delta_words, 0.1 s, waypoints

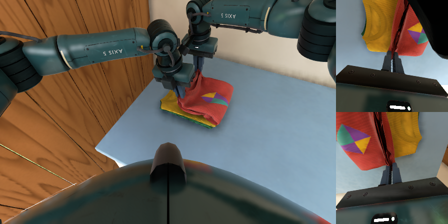R 118 377 510, 14 99 8, -88 9 47, 5. L 41 378 374, 27 96 12, 87 -19 -45, 6. Base. Head 0 52. Camera 1286, 0 79 62, 100 0 0

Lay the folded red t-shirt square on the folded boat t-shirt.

R left 11 down 14 away 8 tipaway 0 close 5 L left 10 down 14 away 7 tipaway 0 close 1 B500500500 E501500
